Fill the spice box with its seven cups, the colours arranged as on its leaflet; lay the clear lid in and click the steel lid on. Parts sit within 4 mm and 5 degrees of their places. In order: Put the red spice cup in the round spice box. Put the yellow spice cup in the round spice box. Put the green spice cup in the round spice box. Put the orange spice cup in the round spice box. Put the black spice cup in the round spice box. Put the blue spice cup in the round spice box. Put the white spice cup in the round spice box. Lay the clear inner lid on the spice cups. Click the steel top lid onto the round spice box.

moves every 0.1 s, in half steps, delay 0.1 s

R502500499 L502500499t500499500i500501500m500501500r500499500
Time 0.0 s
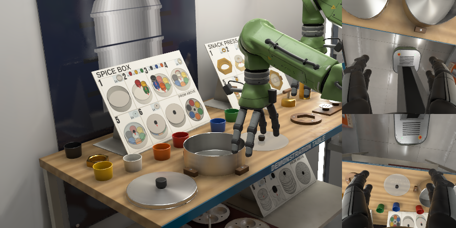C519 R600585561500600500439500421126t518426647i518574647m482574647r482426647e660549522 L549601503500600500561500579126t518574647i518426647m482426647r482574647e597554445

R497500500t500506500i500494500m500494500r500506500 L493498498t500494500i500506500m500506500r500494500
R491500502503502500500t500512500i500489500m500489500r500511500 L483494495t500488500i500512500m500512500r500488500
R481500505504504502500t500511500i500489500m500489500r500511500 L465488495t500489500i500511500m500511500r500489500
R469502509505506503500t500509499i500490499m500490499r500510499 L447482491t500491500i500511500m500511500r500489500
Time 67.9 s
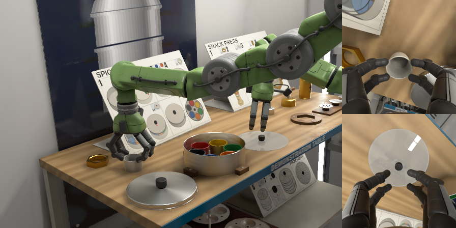C519 R566623590486599503480500402036t518474647i518526647m482526647r482474647e641583555 L465630547500600500593500464042t519530631i518472631m482473631r482528631e533560509

L508472500
Re499502501 L526460502e518506498
L550454502
L574450503i500507498m500507497r500494498
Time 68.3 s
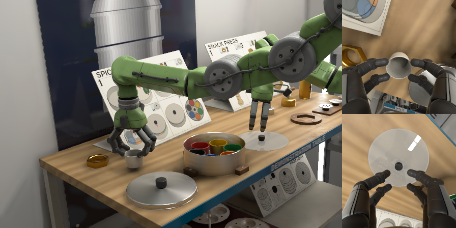C519 R566623590486599503480500402036t518474647i518526647m482526647r482474647e641583555 L469624548500600500593500464042t519529631i518472631m482473631r482528631e538563508

L591448505
L594446507t500495498
L594448507
L595460506
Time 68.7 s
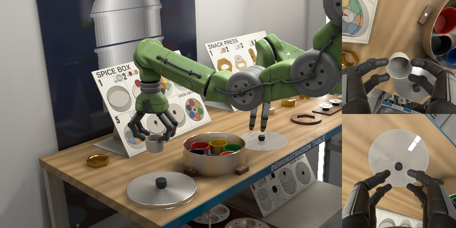C519 R567623590486599503480500402036t518474647i518526647m482526647r482474647e641583555 L487613549499600501593502464042t519529631i518472631m482473631r482528631e551569505

L599472507
L604484506
L605494507
L601500506
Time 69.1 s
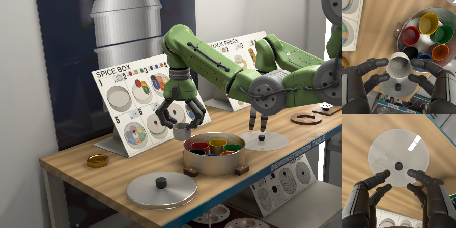C519 R566623590486599503480500402036t518474647i518526647m482526647r482474647e641583555 L506607550499600501593501464042t519529631i518472631m482473631r482528631e562571502

L589502506
R501498499 L567506504
L543512501
L521510501
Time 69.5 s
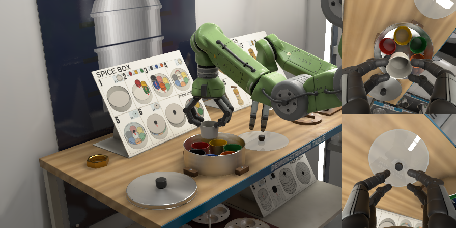C519 R567623590486599503480500402036t518474647i518526647m482526647r482474647e641583555 L526608551499600500593501464042t519529631i518472631m482473631r482528631e574574497

L507506501
hold
L501500499
hold
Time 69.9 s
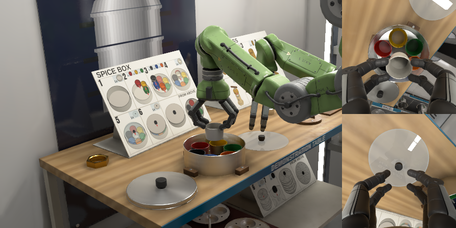C519 R566623590486599503480500402036t518474647i518526647m482526647r482474647e641583555 L527610552500600500593500464042t519529631i518472631m482473631r482528631e575575497

hold
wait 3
L501500499
hold
L501498499
